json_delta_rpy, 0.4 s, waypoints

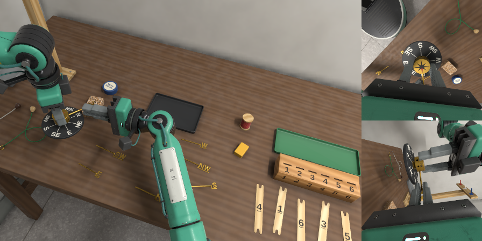R 543 193 187, -15 99 -3, 2 3 100, 7. L 491 239 204, 0 1 -100, 73 69 0, 40. Camera 168 -187 782, 59 18 -78, 37 -92 7

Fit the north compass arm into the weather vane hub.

{"right": {"position": {"x": -0.2, "y": -3.1, "z": 1.2}, "rotation": {"roll": 0.0, "pitch": 0.4, "yaw": 0.3}, "grip": 0.13}, "left": {"position": {"x": 0.5, "y": -0.5, "z": 2.1}, "rotation": {"roll": -0.1, "pitch": -0.2, "yaw": 0.0}, "grip": 0.00}}
